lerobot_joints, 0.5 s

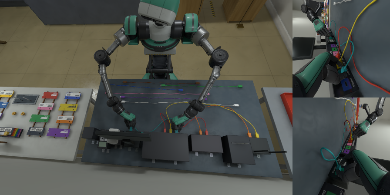R joints 95 43 -91 68 123 -32 -106, 736 -180 47, 74 2 -68, -4 100 -2, 4, tips 17 33 124, 17 60 125, 7 45 63, -10 43 56, -22 41 51. L joints 100 36 -98 66 122 -31 -95, 739 130 47, 68 0 -73, 1 100 1, 4, tips 17 -34 124, 17 -61 126, 7 -45 63, -10 -43 56, -22 -42 51. Torso joints 166. Base. Camera 908 13 939, -41 -11 -91, -7 99 -8
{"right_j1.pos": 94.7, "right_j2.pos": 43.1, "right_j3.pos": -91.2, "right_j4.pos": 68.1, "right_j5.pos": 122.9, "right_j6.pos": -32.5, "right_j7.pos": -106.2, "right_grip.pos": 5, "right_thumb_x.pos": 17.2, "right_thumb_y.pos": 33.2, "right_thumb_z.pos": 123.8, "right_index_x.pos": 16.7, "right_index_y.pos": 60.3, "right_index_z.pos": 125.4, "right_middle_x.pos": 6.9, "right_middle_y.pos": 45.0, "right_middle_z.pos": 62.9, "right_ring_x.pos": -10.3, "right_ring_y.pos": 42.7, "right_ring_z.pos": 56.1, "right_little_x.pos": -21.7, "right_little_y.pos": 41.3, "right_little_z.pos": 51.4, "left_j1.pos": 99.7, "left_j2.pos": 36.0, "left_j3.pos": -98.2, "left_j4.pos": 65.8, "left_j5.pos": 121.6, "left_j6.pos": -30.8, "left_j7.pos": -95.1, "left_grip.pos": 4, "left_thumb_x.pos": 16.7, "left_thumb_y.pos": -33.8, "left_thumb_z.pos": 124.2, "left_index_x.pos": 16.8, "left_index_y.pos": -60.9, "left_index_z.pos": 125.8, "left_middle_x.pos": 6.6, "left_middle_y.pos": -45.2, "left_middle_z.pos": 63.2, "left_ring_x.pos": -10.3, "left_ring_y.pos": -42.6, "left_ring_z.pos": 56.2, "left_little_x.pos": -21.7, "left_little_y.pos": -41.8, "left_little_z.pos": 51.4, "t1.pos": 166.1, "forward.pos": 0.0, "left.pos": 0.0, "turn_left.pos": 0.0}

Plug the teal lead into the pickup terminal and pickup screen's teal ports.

{"right_j1.pos": 96.6, "right_j2.pos": 39.5, "right_j3.pos": -92.7, "right_j4.pos": 61.9, "right_j5.pos": 125.8, "right_j6.pos": -36.4, "right_j7.pos": -106.1, "right_grip.pos": 0, "right_thumb_x.pos": 17.8, "right_thumb_y.pos": 63.0, "right_thumb_z.pos": 110.1, "right_index_x.pos": 21.4, "right_index_y.pos": 29.1, "right_index_z.pos": 109.5, "right_middle_x.pos": 6.9, "right_middle_y.pos": 45.0, "right_middle_z.pos": 62.9, "right_ring_x.pos": -10.1, "right_ring_y.pos": 42.8, "right_ring_z.pos": 56.5, "right_little_x.pos": -21.0, "right_little_y.pos": 40.5, "right_little_z.pos": 52.1, "left_j1.pos": 99.5, "left_j2.pos": 32.2, "left_j3.pos": -96.8, "left_j4.pos": 58.6, "left_j5.pos": 123.2, "left_j6.pos": -36.2, "left_j7.pos": -95.9, "left_grip.pos": 0, "left_thumb_x.pos": 18.3, "left_thumb_y.pos": -65.9, "left_thumb_z.pos": 109.5, "left_index_x.pos": 21.4, "left_index_y.pos": -29.0, "left_index_z.pos": 109.8, "left_middle_x.pos": 6.4, "left_middle_y.pos": -44.6, "left_middle_z.pos": 63.0, "left_ring_x.pos": -10.3, "left_ring_y.pos": -42.7, "left_ring_z.pos": 56.0, "left_little_x.pos": -21.2, "left_little_y.pos": -41.0, "left_little_z.pos": 51.0, "t1.pos": 166.0, "forward.pos": -0.3, "left.pos": 0.0, "turn_left.pos": 0.0}
